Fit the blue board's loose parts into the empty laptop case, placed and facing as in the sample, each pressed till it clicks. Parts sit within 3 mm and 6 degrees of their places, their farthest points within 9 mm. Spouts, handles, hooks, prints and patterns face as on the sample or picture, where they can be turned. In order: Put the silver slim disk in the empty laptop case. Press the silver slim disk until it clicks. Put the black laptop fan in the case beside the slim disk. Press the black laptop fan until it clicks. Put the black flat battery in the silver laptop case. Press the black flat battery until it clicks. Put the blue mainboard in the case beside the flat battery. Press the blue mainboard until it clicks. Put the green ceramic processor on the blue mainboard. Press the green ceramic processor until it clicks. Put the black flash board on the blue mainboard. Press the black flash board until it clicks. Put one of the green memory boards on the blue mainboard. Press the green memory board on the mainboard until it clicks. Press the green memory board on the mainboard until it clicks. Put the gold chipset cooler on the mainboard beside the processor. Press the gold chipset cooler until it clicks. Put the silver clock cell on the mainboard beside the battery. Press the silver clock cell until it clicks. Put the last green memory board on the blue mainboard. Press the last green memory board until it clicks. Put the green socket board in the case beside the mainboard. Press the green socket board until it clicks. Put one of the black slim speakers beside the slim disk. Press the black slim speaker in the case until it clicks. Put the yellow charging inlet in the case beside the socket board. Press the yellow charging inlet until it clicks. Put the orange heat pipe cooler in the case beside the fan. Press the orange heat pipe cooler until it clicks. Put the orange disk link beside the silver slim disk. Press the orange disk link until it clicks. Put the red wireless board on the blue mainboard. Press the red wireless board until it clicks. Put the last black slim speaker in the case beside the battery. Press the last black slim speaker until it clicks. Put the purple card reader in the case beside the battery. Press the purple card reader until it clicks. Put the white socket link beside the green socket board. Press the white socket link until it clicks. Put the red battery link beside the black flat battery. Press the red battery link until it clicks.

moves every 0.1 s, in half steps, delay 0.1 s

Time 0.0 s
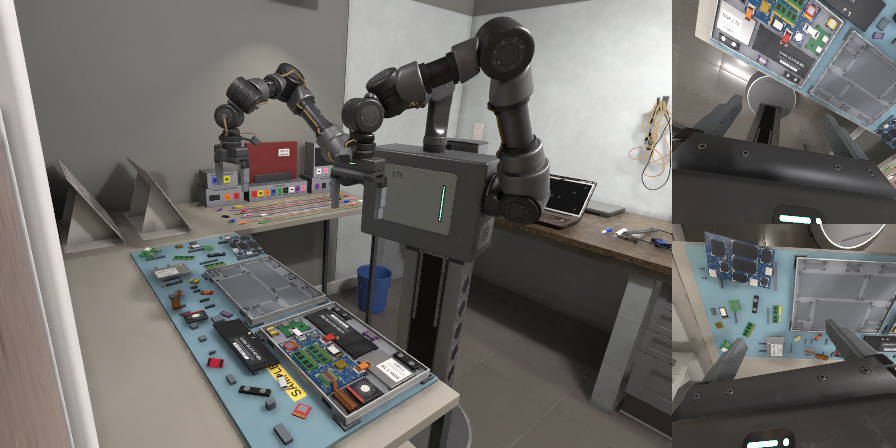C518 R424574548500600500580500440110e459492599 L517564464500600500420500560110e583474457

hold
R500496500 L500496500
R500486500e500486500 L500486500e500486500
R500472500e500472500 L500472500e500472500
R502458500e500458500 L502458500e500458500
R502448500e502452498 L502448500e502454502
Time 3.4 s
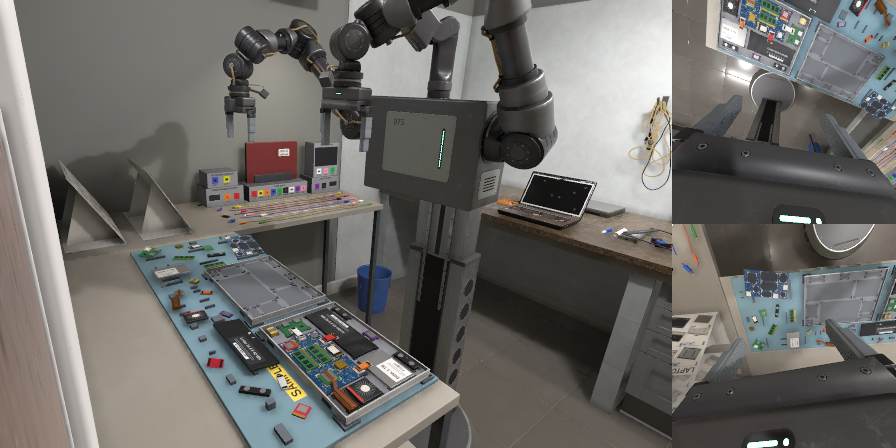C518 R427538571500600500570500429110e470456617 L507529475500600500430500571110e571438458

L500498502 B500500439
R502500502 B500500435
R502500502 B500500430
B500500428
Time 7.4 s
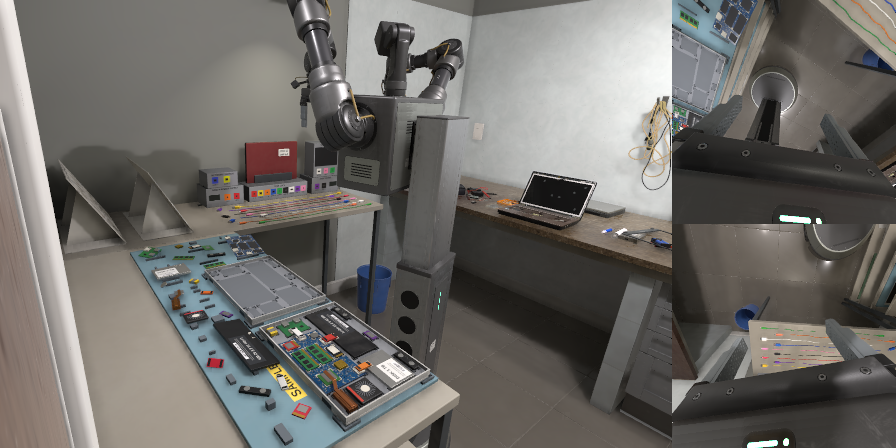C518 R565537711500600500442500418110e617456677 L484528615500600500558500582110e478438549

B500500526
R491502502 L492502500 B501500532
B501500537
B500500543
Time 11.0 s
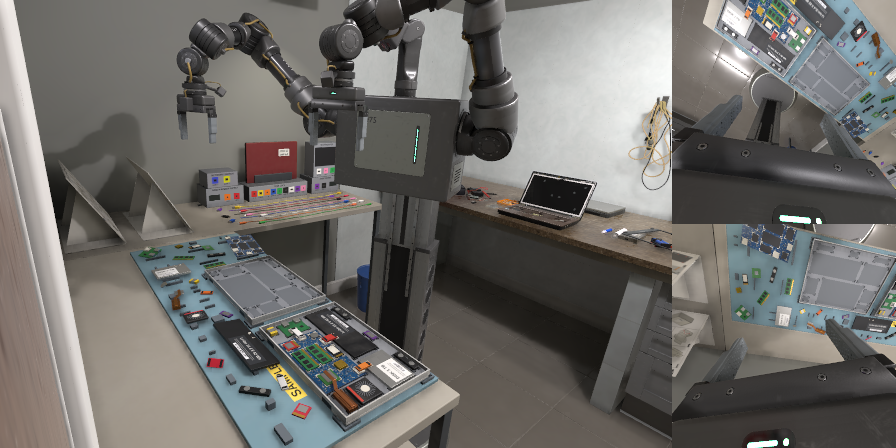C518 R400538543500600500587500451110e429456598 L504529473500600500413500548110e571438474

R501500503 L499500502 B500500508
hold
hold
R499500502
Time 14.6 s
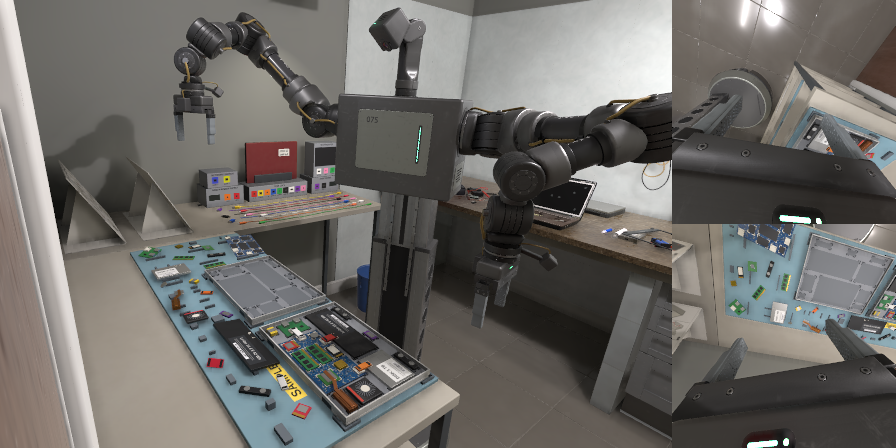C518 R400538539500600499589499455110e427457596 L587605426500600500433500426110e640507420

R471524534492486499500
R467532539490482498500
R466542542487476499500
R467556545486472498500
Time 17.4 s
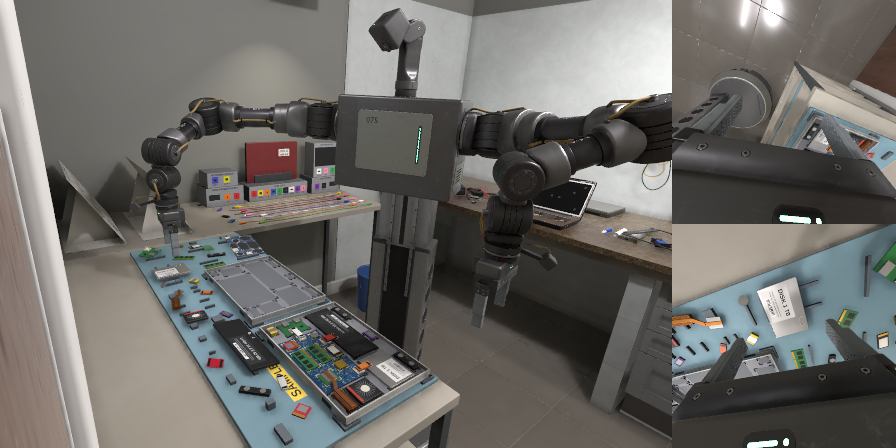C518 R381618524502600499444502583110e398521576 L587605426500600500433500426110e640507420

R494498498501494503500
R498500499
hold
hold
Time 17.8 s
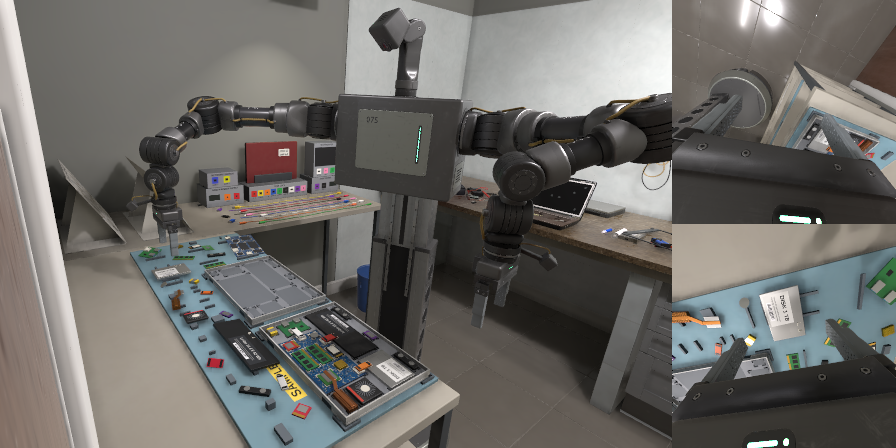C518 R380617523500600501438499579110e397520574 L587605426500600500433500426110e640507420

R502506501500500500470
R502518501
R500536500
R501550498
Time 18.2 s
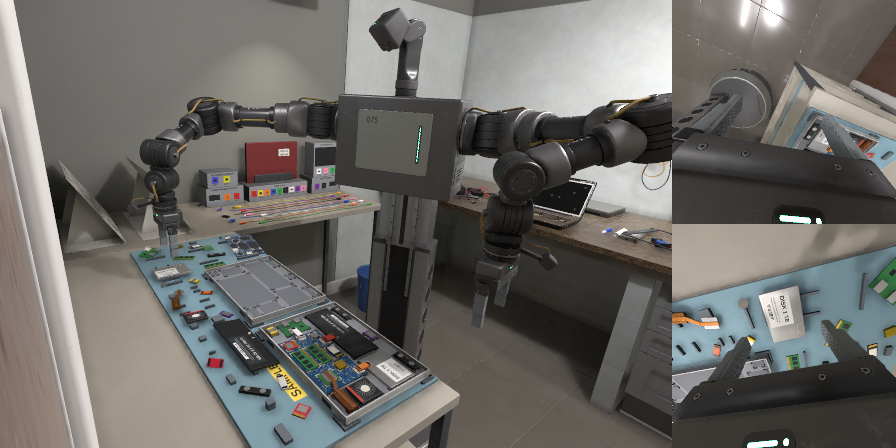C518 R380620523500600501438499579091e397521573 L587605426500600500433500426110e640507420

R501544498
R502530501
R502514501
hold
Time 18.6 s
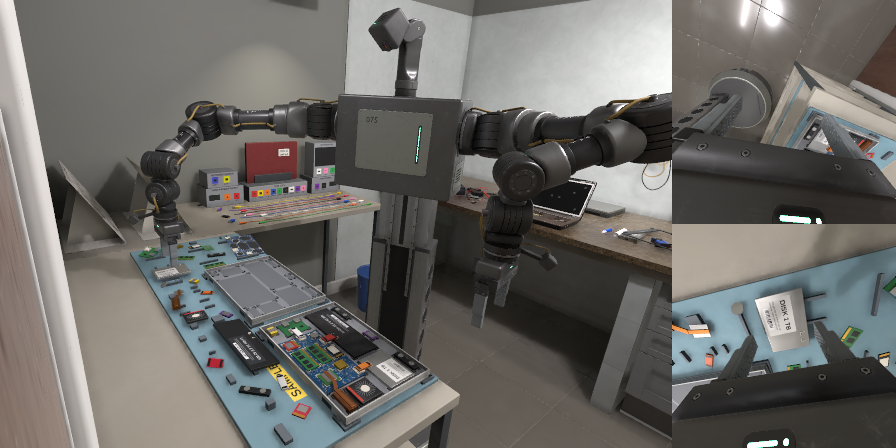C518 R380628523500600501438499579080e397524571 L587605426500600500433500426110e640507420

hold
hold
R499506502498500499500
R499514504
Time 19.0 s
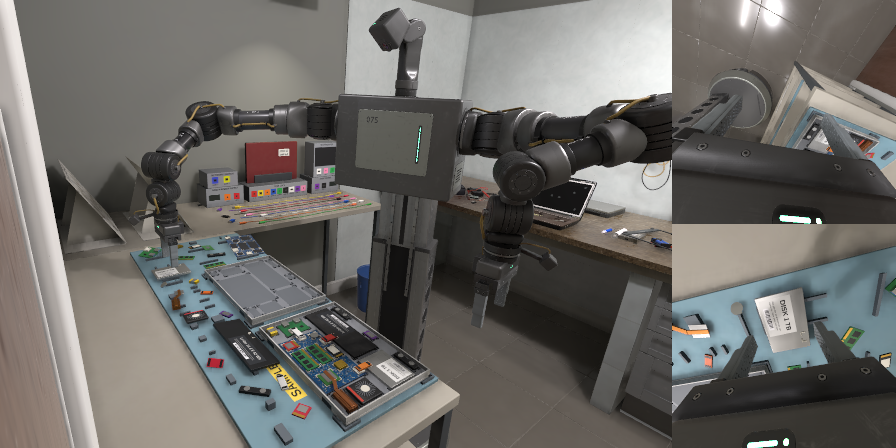C518 R380628523500600501438499579080e397525571 L587605426500600500433500426110e640507420

R498532506
R499542504
R499538502
R500526500
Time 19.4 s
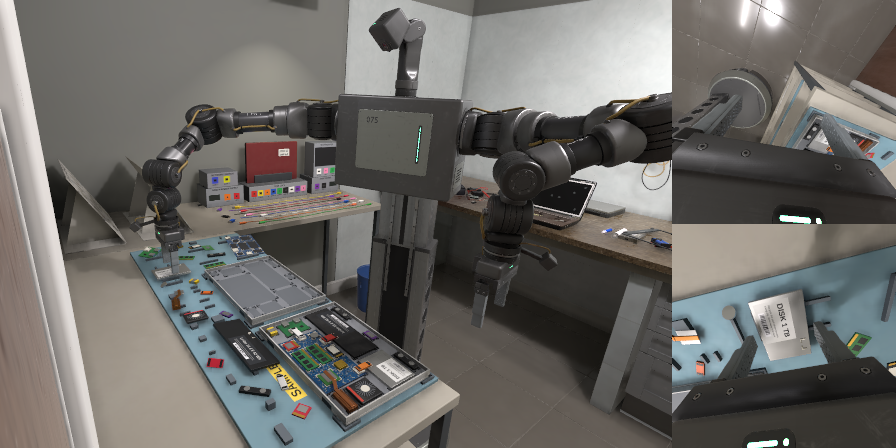C518 R380634524500600500438500579080e398527570 L587605426500600500433500426110e640507420

hold
hold
R500500500
R500500500500500500481
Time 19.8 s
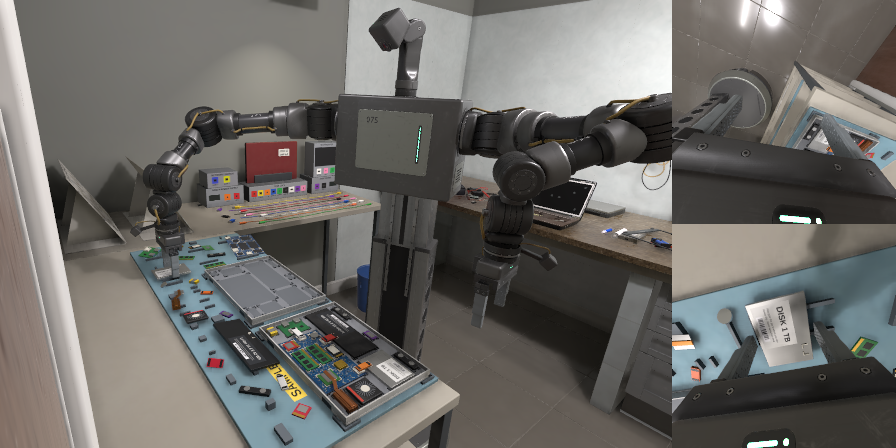C518 R380637524500600500438500579080e398529569 L587605426500600500433500426110e640507420

hold
hold
hold
hold
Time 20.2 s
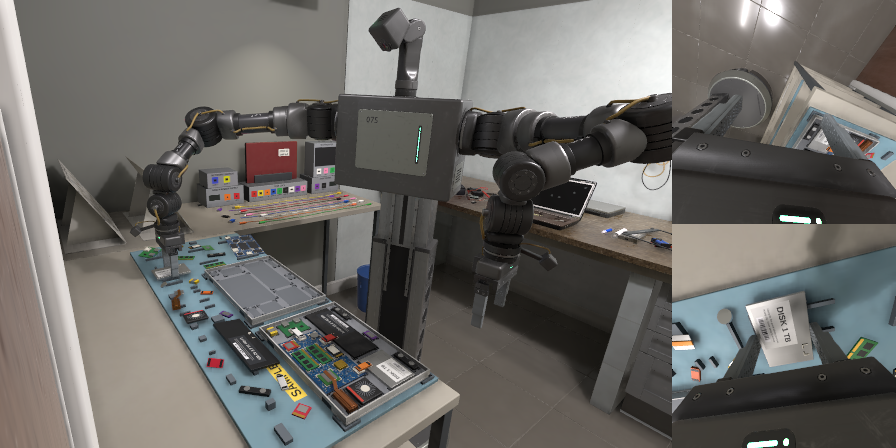C518 R380637524500600500438500579069e398529568 L587605426500600500433500426110e640507420

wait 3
R500492500
R500482500
R505466498500498500500e499476508
R517456496500492500500
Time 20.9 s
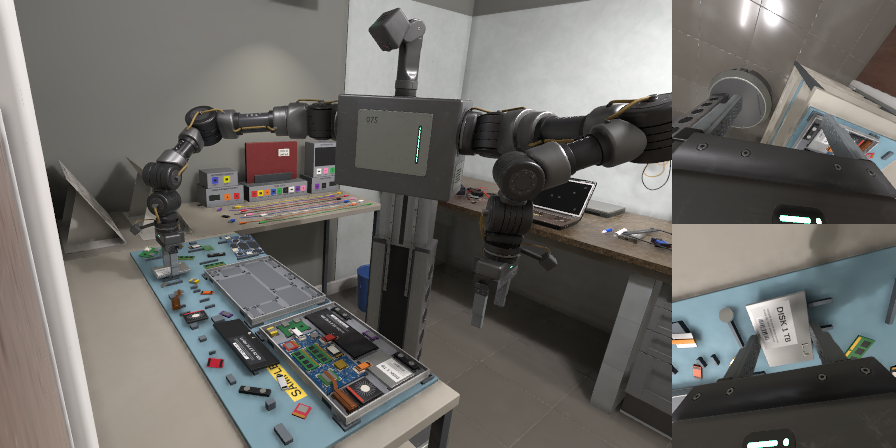C518 R380635524500600500438500579069e398528569 L587605426500600500433500426110e640507420

R544462487500480500500
R575478479500466500500
R606490467500452500500
R629496459500442500500
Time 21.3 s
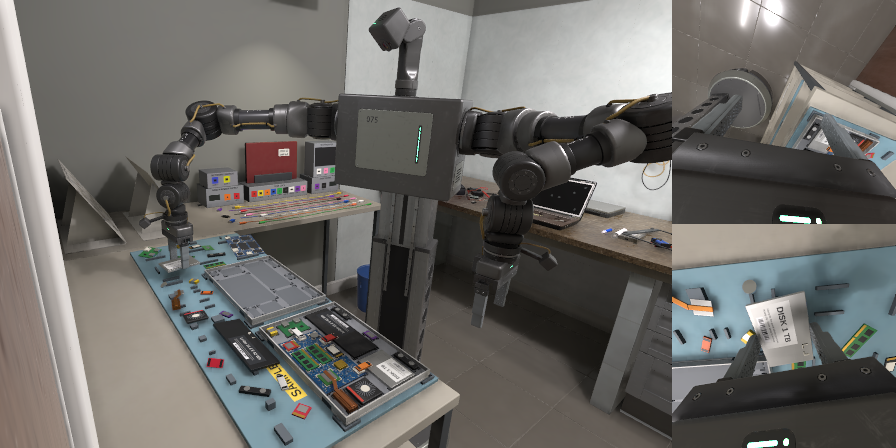C518 R390628521500600500426500567069e397524571 L587605426500600500433500426110e640507420

R640498457500438500500e501502444
R639500459501438498500e503502428
R642500458501436498500e507506412
R639500459501438498500e516510396
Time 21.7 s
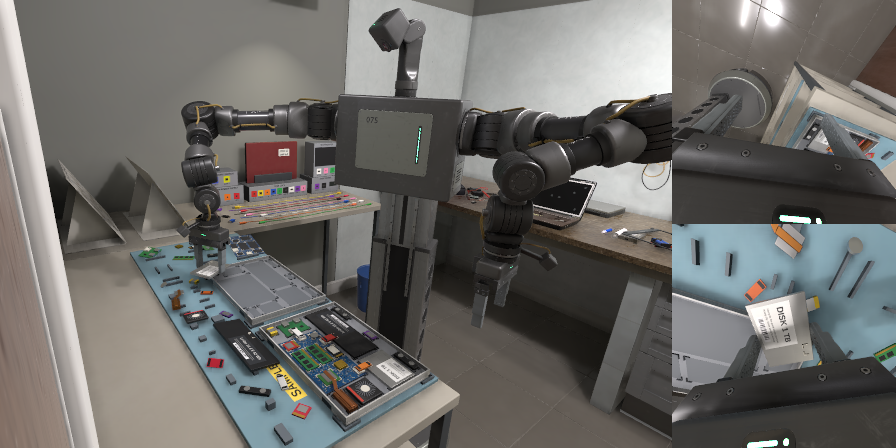C518 R418628512499600500405500530069e398525561 L587605426500600500433500426110e640507420

R640500457500436500500e524512382
R639500459500436500500e534512372
R639498459501438498500e550516365
R639498459501438498500e565516360
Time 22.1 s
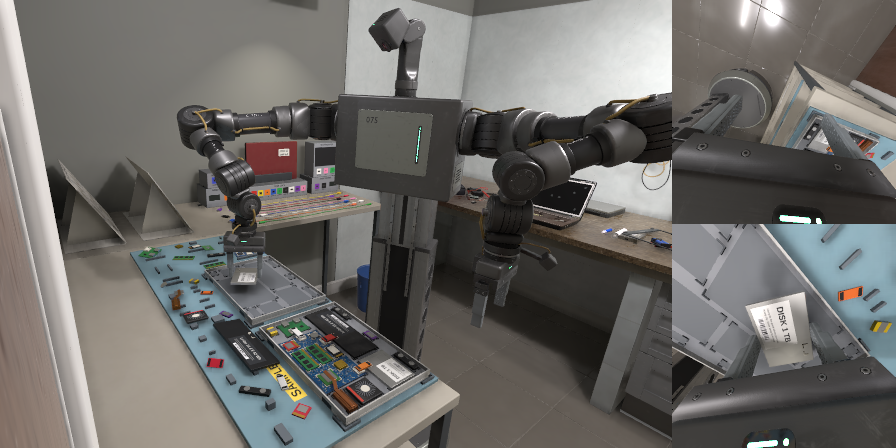C518 R446628504499600500401499486069e402527537 L587605426500600500433500426110e640507420

R637498458500438500500e578516359
R625502462500442500500e587518373
R601508469500456500500e575518403
R568516480501470498500e557518439
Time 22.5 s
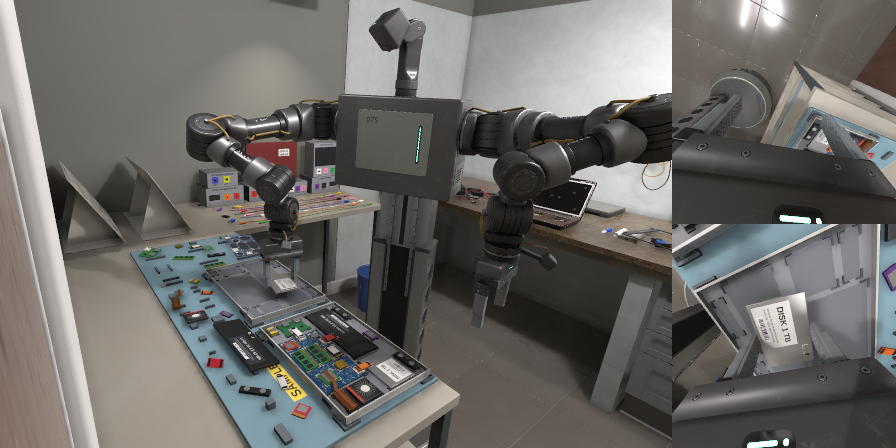C518 R472629496499600500415499447069e418530510 L587605426500600500433500426110e640507420

R536518491499484497500
R512518498
R500510500
R498504499500500500500
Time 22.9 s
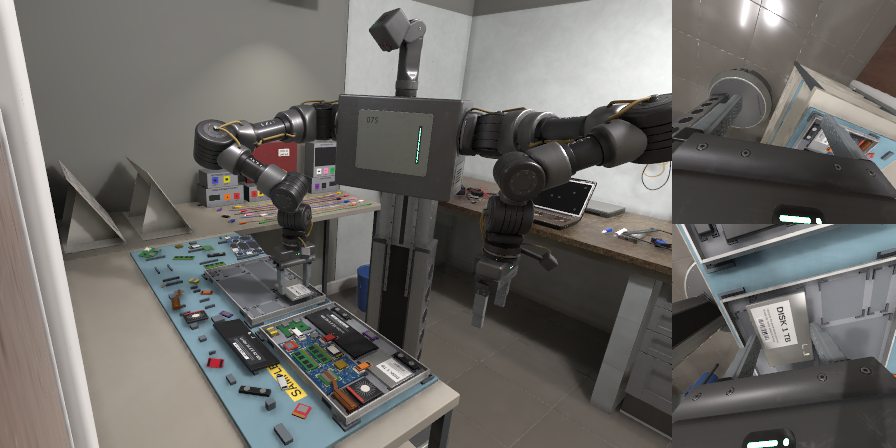C518 R479632494500600500421500439069e425534502 L587605426500600500433500426110e640507420

hold
hold
hold
R500502500
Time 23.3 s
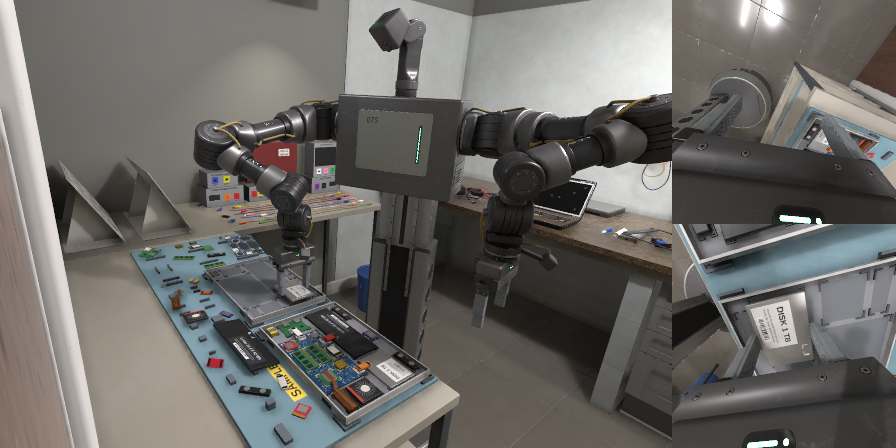C518 R479632493500600500421500439069e425534502 L587605426500600500433500426110e640507420

R500504500502502501500
R500510500
R501514498
R500514500
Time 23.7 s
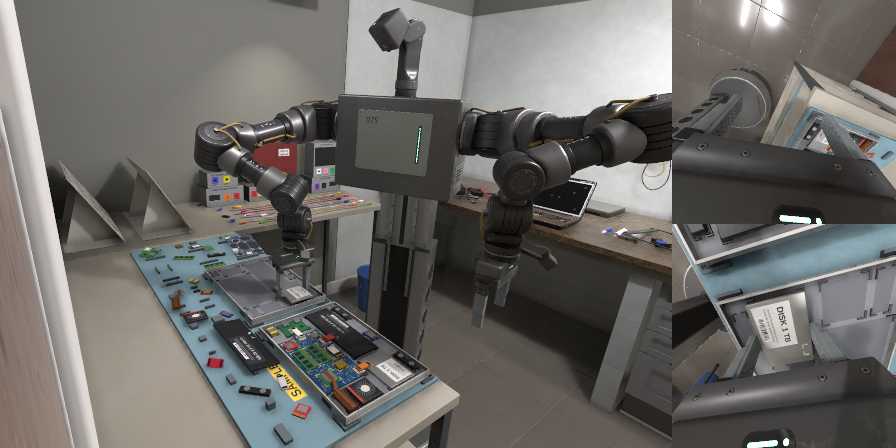C518 R478634493500600501420500440069e426535502 L587605426500600500433500426110e640507420

R500510500500500500510
R500504500500500500503
hold
R500490500
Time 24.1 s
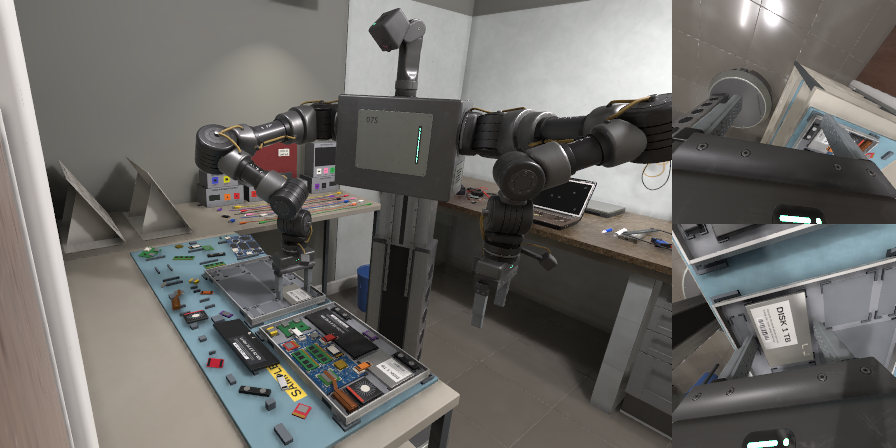C518 R478636493500600501420500440074e426537502 L587605426500600500433500426110e640507420

R500484500
R500486500
hold
hold
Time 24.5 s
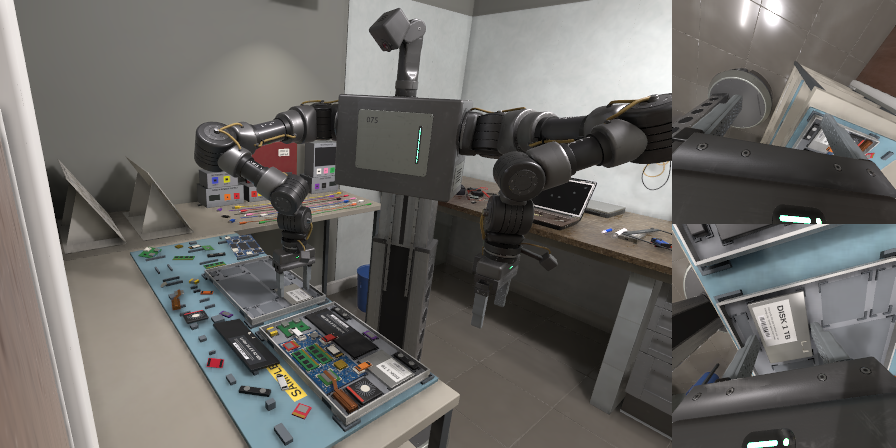C518 R479633493500600501420500440072e426535502 L587605426500600500433500426110e640507420

hold
R500500500500500500482
hold
hold
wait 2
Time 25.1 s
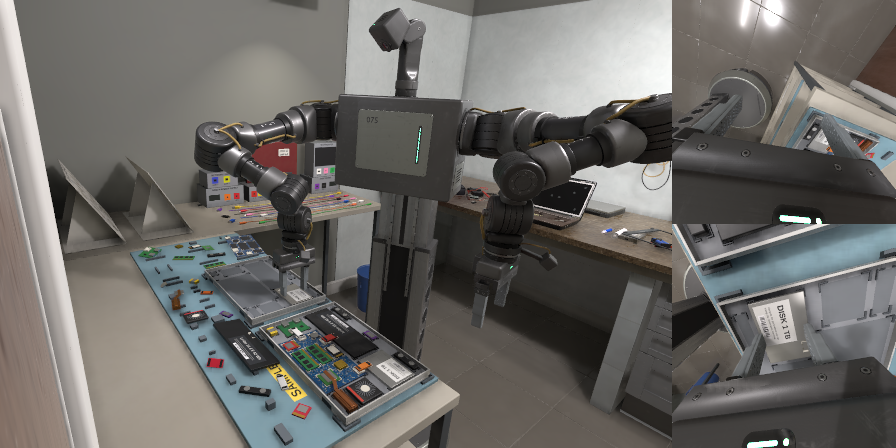C518 R479633493500600501420500440054e426535502 L587605426500600500433500426110e640507420

hold
R499502502
R499506502
R499510502497498501500
R500516500
R500520500
